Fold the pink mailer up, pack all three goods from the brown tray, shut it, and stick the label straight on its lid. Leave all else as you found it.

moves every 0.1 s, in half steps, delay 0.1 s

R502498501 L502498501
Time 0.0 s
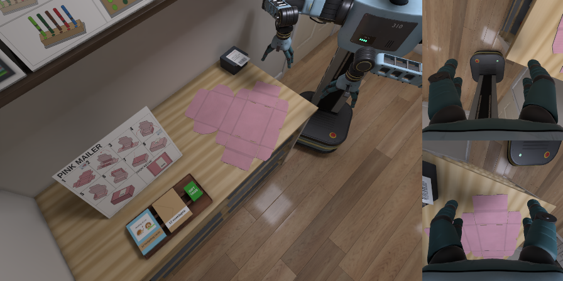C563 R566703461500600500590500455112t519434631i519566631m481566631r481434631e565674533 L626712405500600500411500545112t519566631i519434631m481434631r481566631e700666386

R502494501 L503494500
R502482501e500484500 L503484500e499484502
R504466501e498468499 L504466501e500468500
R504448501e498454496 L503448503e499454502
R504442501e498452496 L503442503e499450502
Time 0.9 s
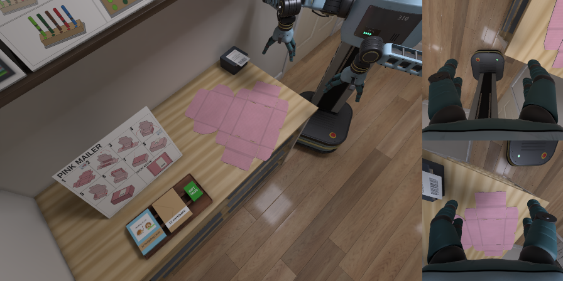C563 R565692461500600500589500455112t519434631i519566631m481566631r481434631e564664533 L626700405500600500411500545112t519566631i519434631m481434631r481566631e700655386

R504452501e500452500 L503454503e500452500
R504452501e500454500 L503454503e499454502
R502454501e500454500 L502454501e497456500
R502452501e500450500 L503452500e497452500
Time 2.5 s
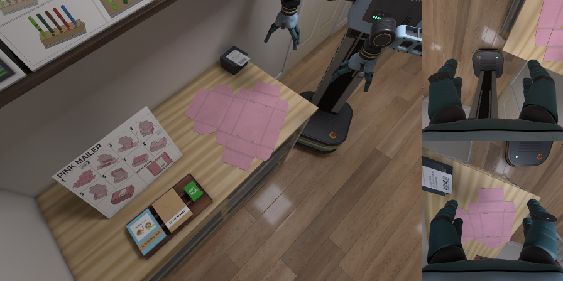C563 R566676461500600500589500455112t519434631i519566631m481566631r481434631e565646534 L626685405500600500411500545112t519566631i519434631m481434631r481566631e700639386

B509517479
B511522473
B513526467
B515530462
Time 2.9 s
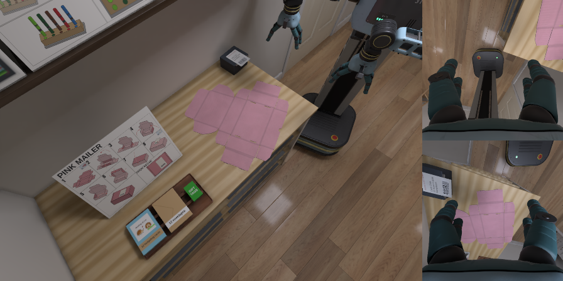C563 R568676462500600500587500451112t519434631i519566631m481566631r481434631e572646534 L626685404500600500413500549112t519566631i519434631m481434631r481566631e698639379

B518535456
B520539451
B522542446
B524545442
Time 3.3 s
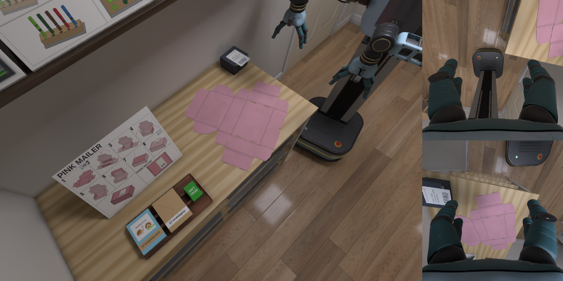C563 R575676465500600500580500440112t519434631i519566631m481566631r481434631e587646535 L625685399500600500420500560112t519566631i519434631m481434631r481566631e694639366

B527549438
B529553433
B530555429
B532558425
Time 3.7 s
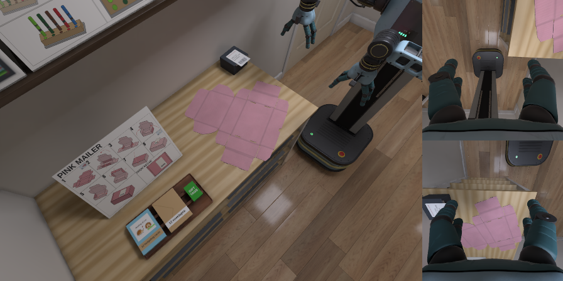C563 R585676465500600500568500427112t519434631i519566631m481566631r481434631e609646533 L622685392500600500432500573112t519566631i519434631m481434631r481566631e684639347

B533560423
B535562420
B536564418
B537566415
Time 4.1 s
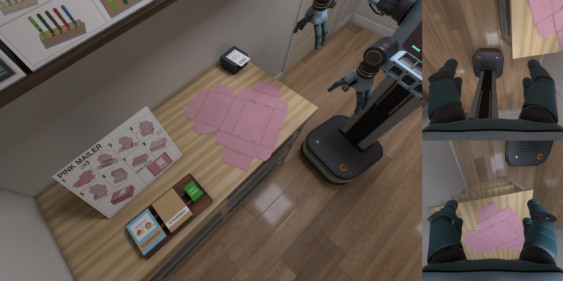C563 R595676464500600500553500415112t519434631i519566631m481566631r481434631e636646525 L618685385500600500447500585112t519566631i519434631m481434631r481566631e668639327

B538567413
B539567412
B539568412
B539568411
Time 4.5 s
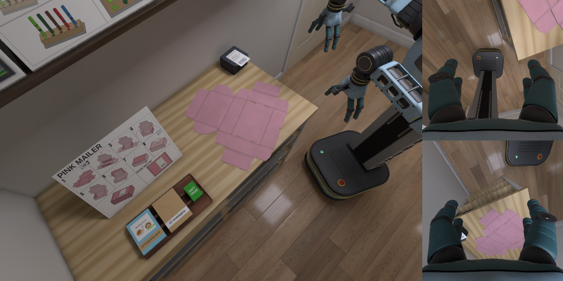C563 R610676460500600500527500404112t519434631i519566631m481566631r481434631e662646509 L609684377500600500473500596112t519566631i519434631m481434631r481566631e644639310

B539569411
B539568411
B538568412
B538567414
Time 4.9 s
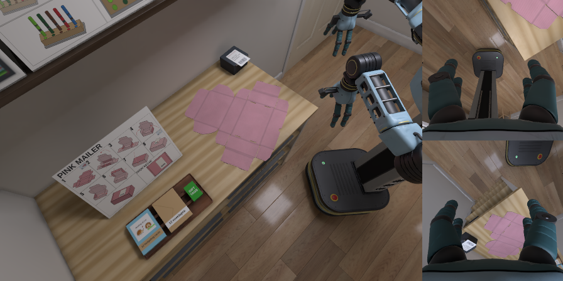C563 R620676453500600500505500400112t519434631i519566631m481566631r481434631e685646486 L601685373500600500495500600112t519566631i519434631m481434631r481566631e617639298

B537566415
B536564417
B535562419
B534560423
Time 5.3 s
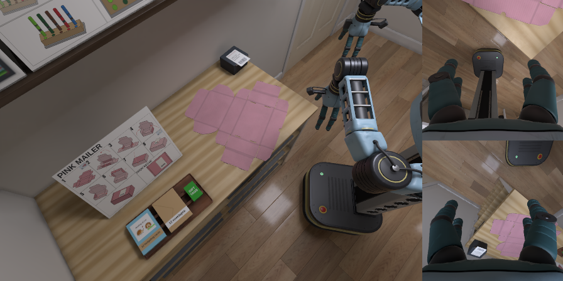C563 R630676442500600500478500403112t519434631i519566631m481566631r481434631e700646460 L590685370500600500522500597112t519566631i519434631m481434631r481566631e589639294

B532558425
B530555429
B529553432
B527550437
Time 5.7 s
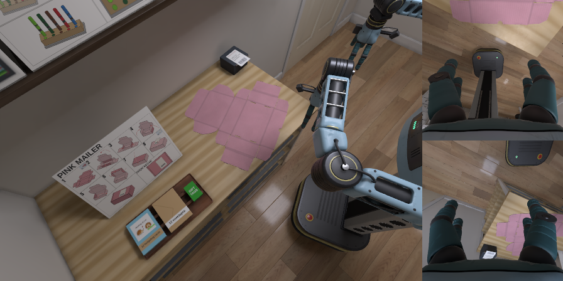C563 R636676432500600500457500410112t519434631i519566631m481566631r481434631e708646434 L581685370500600500543500590112t519566631i519434631m481434631r481566631e564639296

B525546441
B522542446
B520539450
B518535455
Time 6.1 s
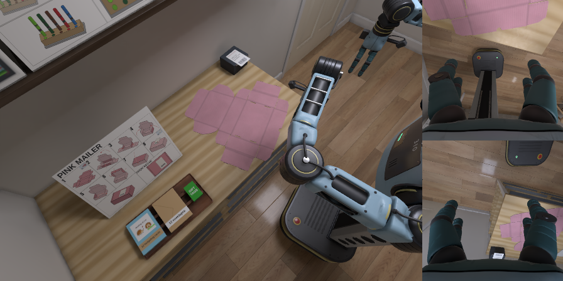C563 R639676422500600500442500418112t519434631i519566631m481566631r481434631e710646412 L574685371500600500558500582112t519566631i519434631m481434631r481566631e544639302

B516531461
B513526467
B511522472
B509517478
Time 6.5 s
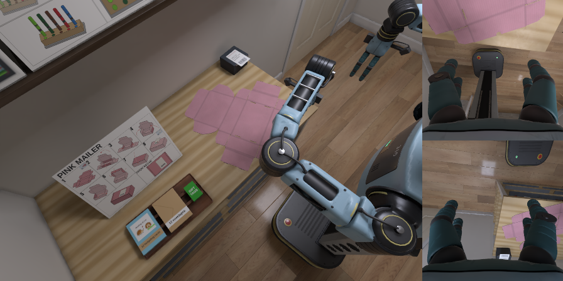C563 R640676417500600500434500425112t519434631i519566631m481566631r481434631e710646398 L570685373500600500566500575112t519566631i519434631m481434631r481566631e532639307

B506513484
B504508490
hold
hold
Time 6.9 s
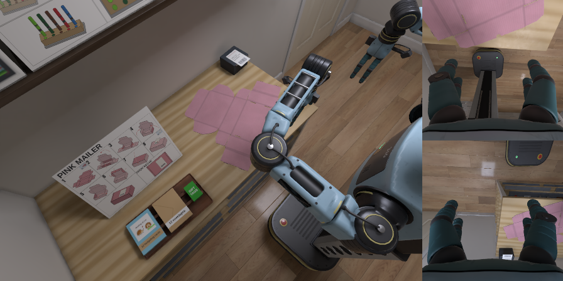C563 R640676414500600500429500429112t519434631i519566631m481566631r481434631e709647391 L568685374500600500571500571112t519566631i519434631m481434631r481566631e527639310

hold
L503500497501500498500
L508502496502500491500
L521504499502500478500
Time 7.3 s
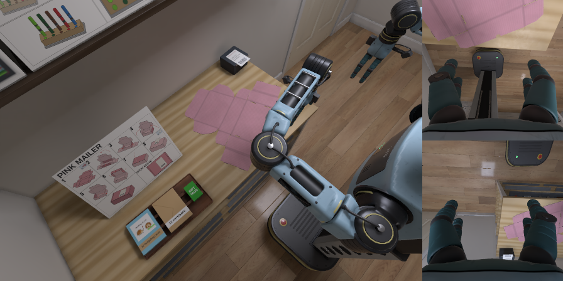C563 R641676414500600500429500429112t519434631i519566631m481566631r481434631e709646391 L568685374500600500571500571112t519566631i519434631m481434631r481566631e526639310

L539506503501498460500e492524491
L558504508502496440500e487536487
L573496515507490421500e482548481
L580478526512482402500e479564472
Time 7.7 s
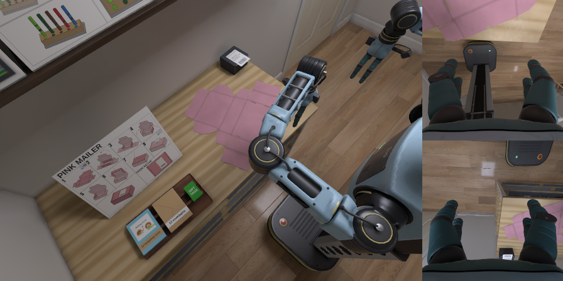C563 R640676414500600500429500429112t519434631i519566631m481566631r481434631e709646392 L573685374514599500570490571112t519566631i519434631m481434631r481566631e525642309

L574454539515472386500e477580461
L549426557519456371500e478592451
L506402579519438361500e481600441
L438392599513416354500e484604428
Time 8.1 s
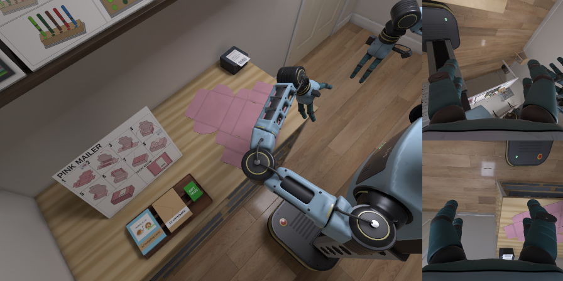C563 R640676414500600500429500429112t519434631i519566631m481566631r481434631e709646392 L588679381570571513539448576112t519566631i519434631m481434631r481566631e522654304

L360400610501394346500e491608418
L281428606474378335500e497608408
L229468584438378316500e504598406
L232506551411404292500
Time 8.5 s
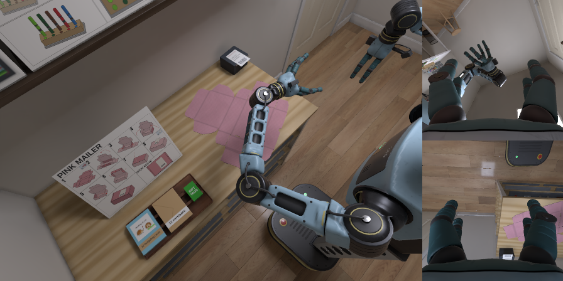C563 R640676414500600500429500429112t519434631i519566631m481566631r481434631e709646391 L572661400581501559449452571112t519566631i519434631m481434631r481566631e519670292

L283526523407442281500
L353528504421474279500
L407524497436496286500
L444520493450508292500
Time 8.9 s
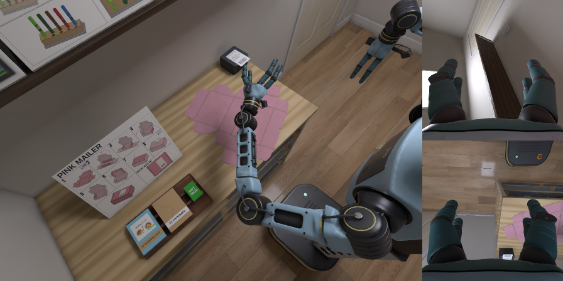C563 R640676414500600500429500429112t519434631i519566631m481566631r481434631e709647391 L533661407527476593436567536112t519566631i519434631m481434631r481566631e520680280

L464522491457512296500
L478530490462510299500e510518488
L486538486462508305500
L489546481462502312500e504510485
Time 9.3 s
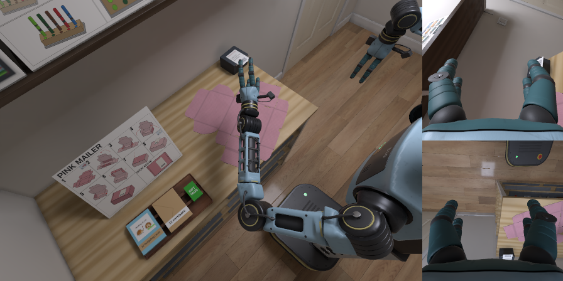C563 R640676414500600500429500429112t519434631i519566631m481566631r481434631e709646391 L524666407507485599544589511112t519566631i519434631m481434631r481566631e521682276

L489554473460494321500e501506480
L486566463452484333500e496502476
L479576450448474348500e491496472
L470586432442464365500e486492466
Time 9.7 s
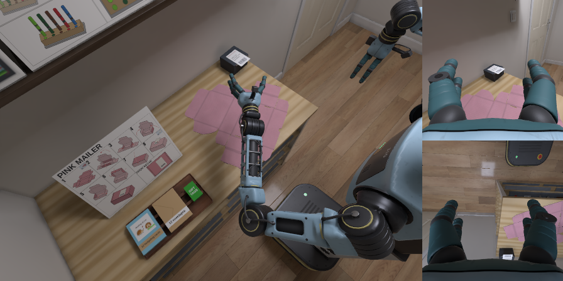C563 R640676414500600500429500429112t519434631i519566631m481566631r481434631e709646391 L522675403500507600600506500112t519566631i519434631m481434631r481566631e521684273

L460590413435454386500e485486462
L454584398435450409500e483482461
L453572393437448428500e483478463
L456560395445450448500e486480466
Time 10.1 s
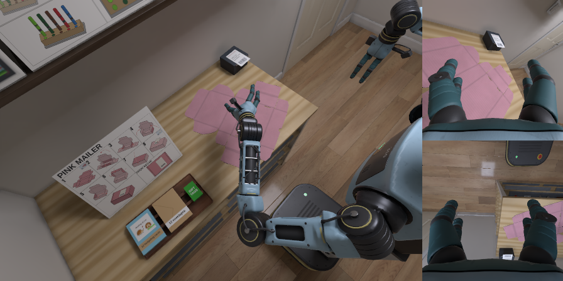C563 R640676414500600500429500429112t519434631i519566631m481566631r481434631e709646391 L516690391494543590577445531112t519566631i519434631m481434631r481566631e519682266

L461546402452456461500e487480472
L468534415460462473500
L476524431469470480500
L482516449477478487500
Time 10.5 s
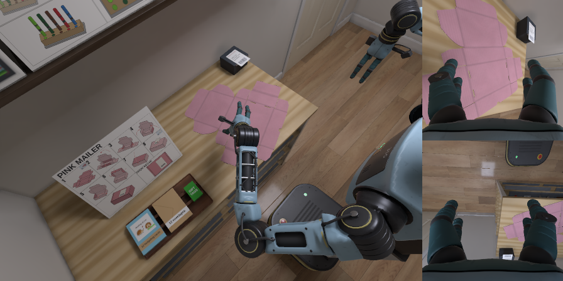C563 R640676414500600500429500429112t519434631i519566631m481566631r481434631e709646391 L509700374488569571548441565112t519566631i519434631m481434631r481566631e517679260

L488508470485488493500
L494502485
L498500493497498500500
L500498497
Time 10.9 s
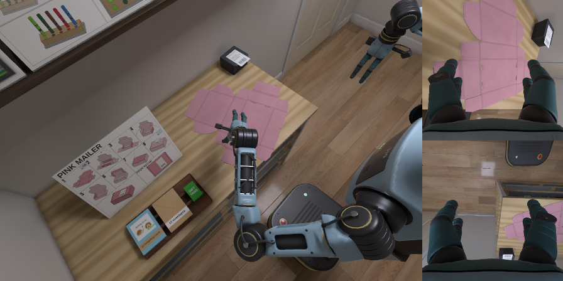C563 R640676414500600500429500429112t519434631i519566631m481566631r481434631e709646392 L507702367486577562538446575112t519566631i519434631m481434631r481566631e516678259

hold
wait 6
R498500499499500502500
R493506502498500506500
R486512504496502512500
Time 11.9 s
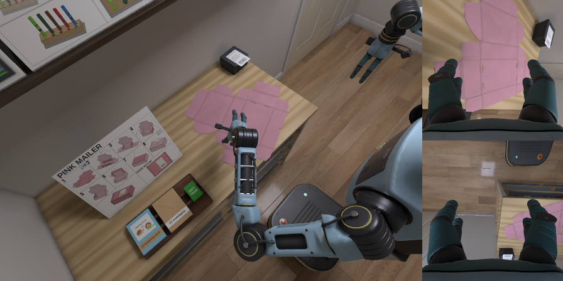C563 R640676414500600500429500429112t519434631i519566631m481566631r481434631e709646391 L507702367486577562538446575112t519566631i519434631m481434631r481566631e516678259

R478518511492502519500e501518496
R470524515490502525500e501526496
R461528520488502531500e496534499
R450534521487502536500e496538499
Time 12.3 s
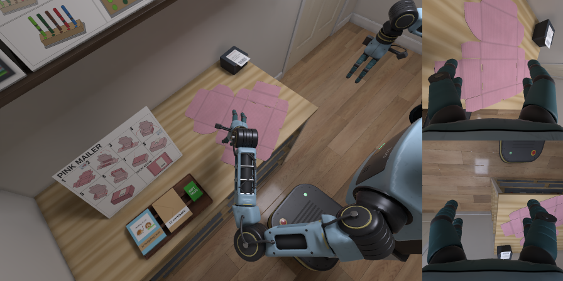C563 R638678415493600497429493430112t519434631i519566631m481566631r481434631e709649391 L507702367486577562538446575112t519566631i519434631m481434631r481566631e516678259

R439538525486502543500e494546498
R427542526485502547500e486552501
R416544527487502551500e479558504
R402546526490500551500e472558509
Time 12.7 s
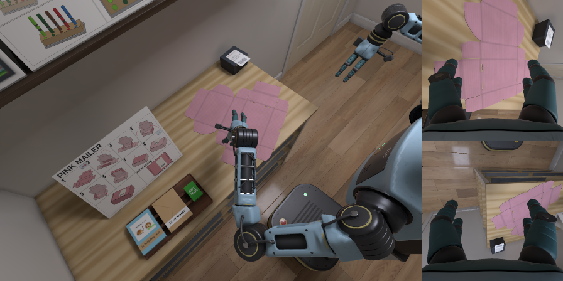C563 R629684419473596489432473432112t519434631i519566631m481566631r481434631e708655391 L507702367486577562538446575112t519566631i519434631m481434631r481566631e516678259

R391544523491500552500e464558512
R381542520493498551500e455558518 L500498497
R375540515497498549500e450552521
R370536511500496544500e441548525
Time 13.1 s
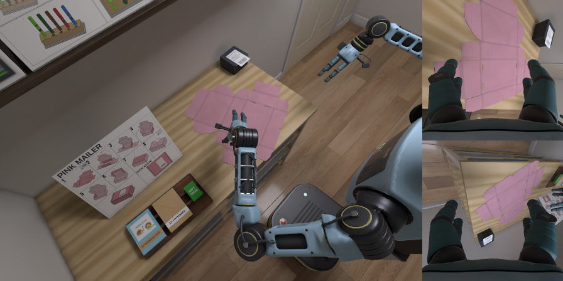C563 R612692424448583482443450435112t519434631i519566631m481566631r481434631e703664393 L507702367486577562538446575112t519566631i519434631m481434631r481566631e516678259

R370532505504496539500e439536528
R373528501508494535500e436528528
R382524497512494530500e439518528
R394522494513494526500e442508528
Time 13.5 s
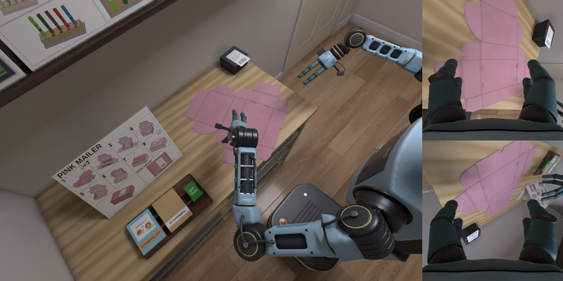C563 R590698426430568479459437434112t519434631i519566631m481566631r481434631e692670398 L507702367486577562538446575112t519566631i519434631m481434631r481566631e516678259

R407518494515496520500e447500527
R420514494515496517500e453494523
R434510496516496513500e461492520
R451508497512498510500e466492516
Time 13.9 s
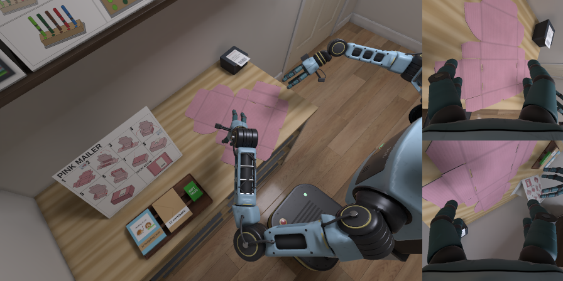C563 R571702425422559481471438428112t519434631i519566631m481566631r481434631e683671403 L507702367486577562538446575112t519566631i519434631m481434631r481566631e516678258

R467506496511498506500e476494511
R481502498e484496507
hold
hold
